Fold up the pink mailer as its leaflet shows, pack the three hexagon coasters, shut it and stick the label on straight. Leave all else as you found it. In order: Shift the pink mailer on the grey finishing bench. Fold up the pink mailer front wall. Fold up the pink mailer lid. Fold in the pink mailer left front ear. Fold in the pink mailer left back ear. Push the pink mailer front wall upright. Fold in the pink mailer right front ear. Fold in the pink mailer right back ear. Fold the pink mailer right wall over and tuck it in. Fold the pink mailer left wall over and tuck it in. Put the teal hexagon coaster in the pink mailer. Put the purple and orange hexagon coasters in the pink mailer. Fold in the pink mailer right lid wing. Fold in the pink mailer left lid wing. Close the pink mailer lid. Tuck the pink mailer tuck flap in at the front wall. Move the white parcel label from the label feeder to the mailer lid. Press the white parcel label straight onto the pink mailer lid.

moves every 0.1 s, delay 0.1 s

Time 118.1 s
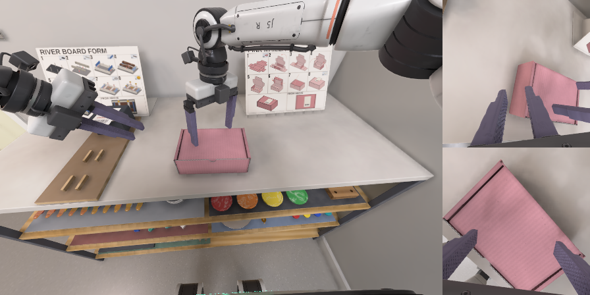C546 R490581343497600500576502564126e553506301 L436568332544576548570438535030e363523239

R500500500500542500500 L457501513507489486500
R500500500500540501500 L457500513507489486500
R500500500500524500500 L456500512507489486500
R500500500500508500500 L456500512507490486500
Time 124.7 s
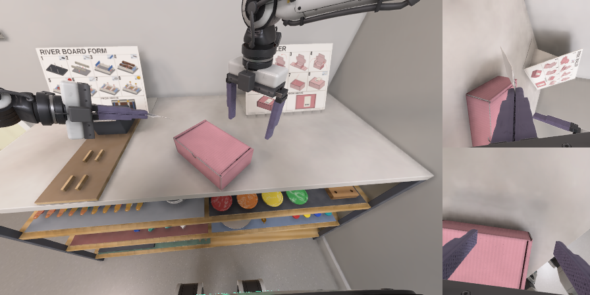C546 R518572343504600505573500431126e571492291 L444567349573543553521412543000e364528246

L551500483500513499500
L551502483500512499500
L551503483501512499500
L551504483501512498500
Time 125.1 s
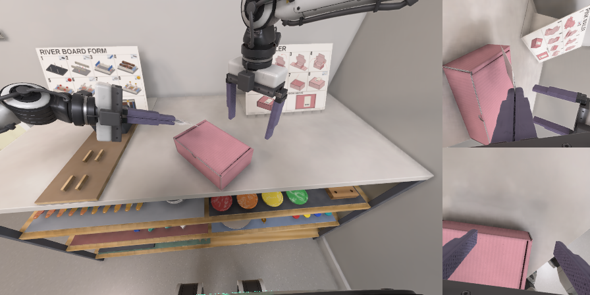C546 R518572343504600505573500431126e570492291 L467567342582542538528412538000e369526257

L551505483501512498500
L547505484501512498500
L528503490500507499500
hold
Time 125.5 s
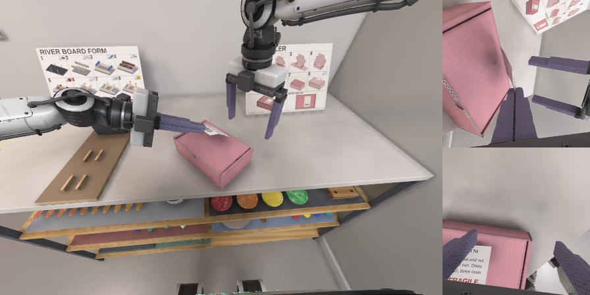C546 R518572343504600505573500431126e570492291 L488569335589540524532411531000e375528268

hold
L499500500
hold
hold
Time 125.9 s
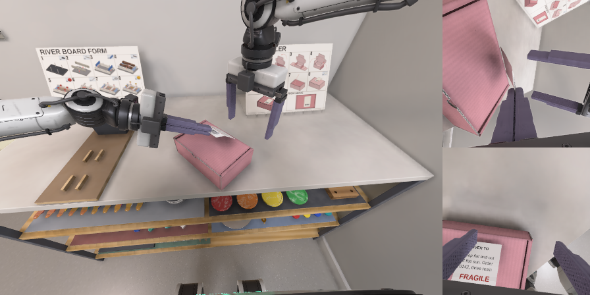C546 R518572343504600505573500431126e570492291 L489569335589540523532411532000e375528268

hold
L500500499
hold
hold
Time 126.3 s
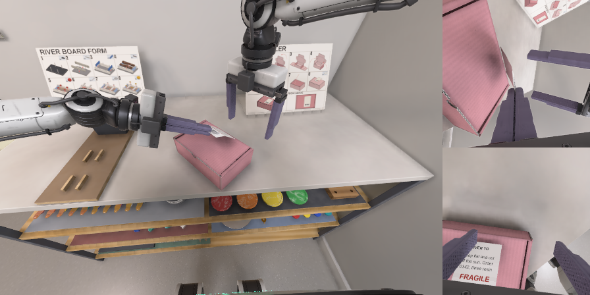C546 R518572343504600505573500431126e570492291 L489569334589540523532411532000e375528268

hold
R500500500500500500460 L499509500
R500500500500500500460 L498519499501500499500
R500501500500500500460 L496522496503500497500
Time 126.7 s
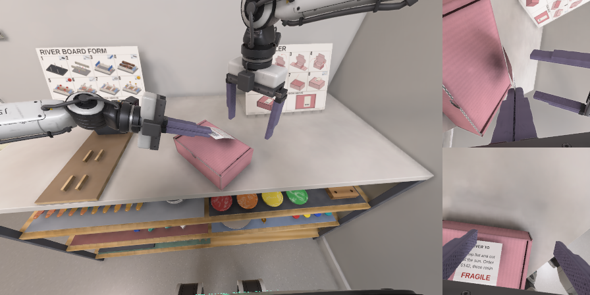C546 R518572343504600505573500431126e570492291 L488573334589539524531410531000e375530268

L495520494505501495500
R500500500500500500460 L495519494506501494500
R500500500500500500460 L495518496506500494500
R500500500500500500460 L497512497504500496500
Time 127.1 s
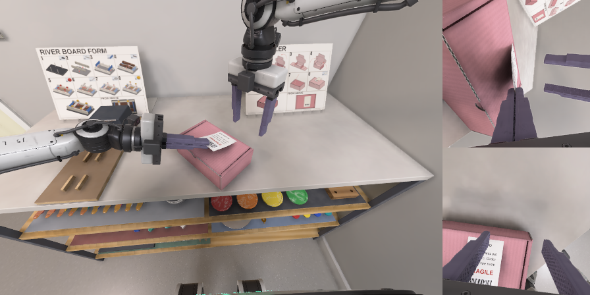C546 R518572343504600505573500431078e571492291 L486582332592530526524406523000e372544264

R500500500500500500460
R500500500500500500475
hold
L500500500
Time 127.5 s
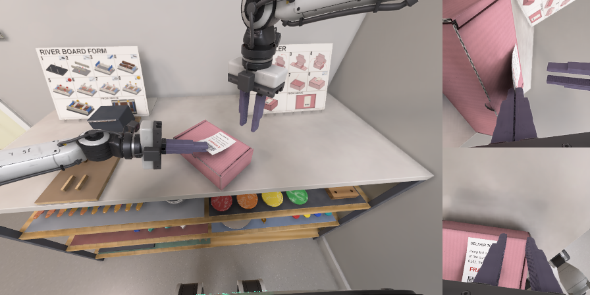C546 R518572343504600505573500431031e571492291 L486583331592528526523405522000e371546263

hold
hold
R481509506 L500500499
R462518511 L500500498
R461526511 L498501499
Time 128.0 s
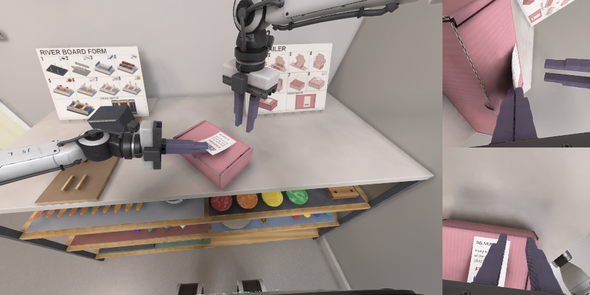C546 R509576346504600504573500431031e563495295 L486583331592528526523405522000e371545263

R471529508 L499500499
R486529505
R496525502
R500514500
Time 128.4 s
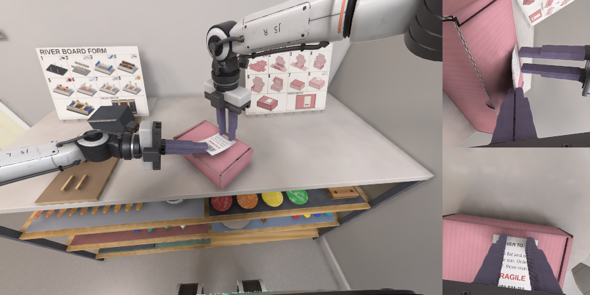C546 R501588348504600504573500431031e555502299 L486583331592528526523405522000e371545262

R501507500 L500500499
L500501499500500500500
hold
R501507500500500499500 L500500499500500500516
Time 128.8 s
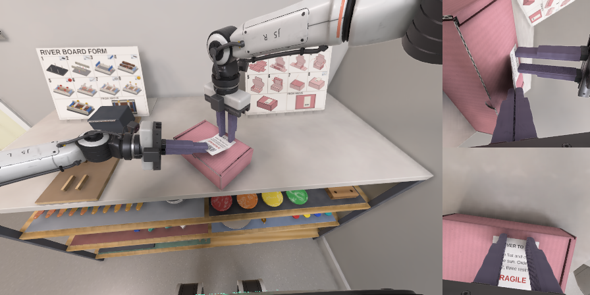C546 R501588348504600505573501431031e555502299 L486583331592528526523405522000e371546263

hold
hold
hold
hold
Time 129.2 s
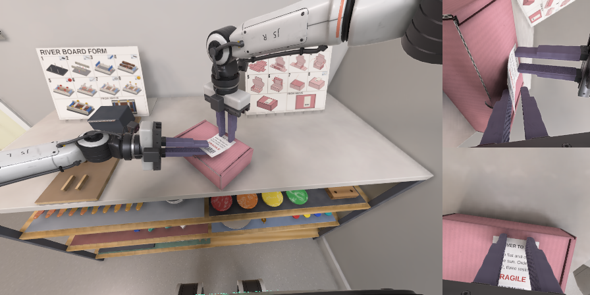C546 R501588348504600505573500432032e555502299 L486583331592528526523405522016e371546263

L499500501
L498500501
L490500497
L480498493
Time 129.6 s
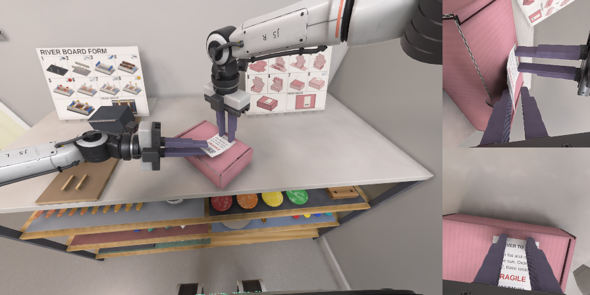C546 R501588348504600505573500432032e555502299 L484583330592528526523405522016e370545261

L472492495
L469486500
L467482503
L469482504
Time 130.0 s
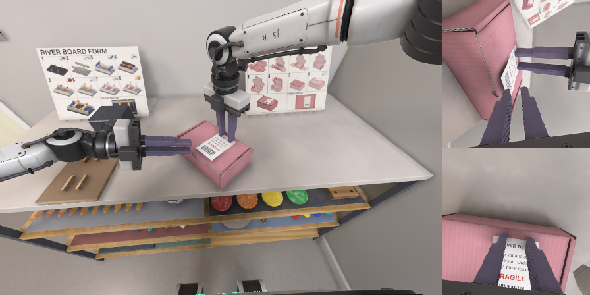C546 R501588348504600505573500432032e555502299 L472578328592528527523405522016e366544253

L481489503
hold
hold
hold
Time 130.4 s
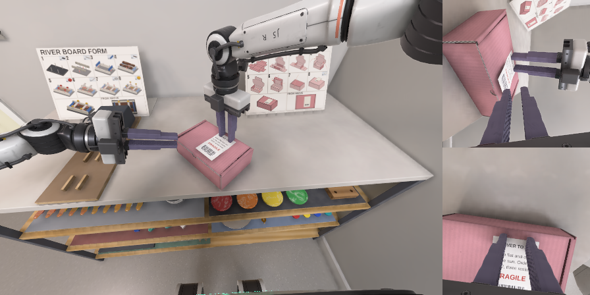C546 R501588348504600505573500432032e555502299 L466574329592528527523405522016e364542248

hold
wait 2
L501501501
hold
L500501501
